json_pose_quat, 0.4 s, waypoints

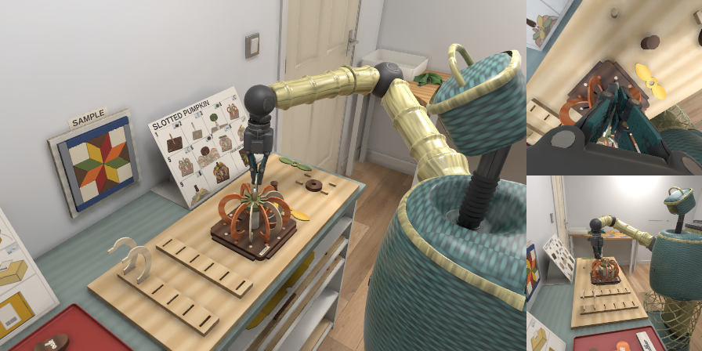R 617 -89 154, -5 9 -99, -87 -50 -1, 3. Camera 37 721 803, 48 -69 -54, -82 -58 2
{"arm": {"position": [0.617, -0.089, 0.154], "rotation": [0.029, -0.864, 0.500, 0.044], "gripper": 0.003}}

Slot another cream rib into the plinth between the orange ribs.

{"arm": {"position": [0.617, -0.088, 0.148], "rotation": [0.030, -0.864, 0.500, 0.043], "gripper": 0.000}}
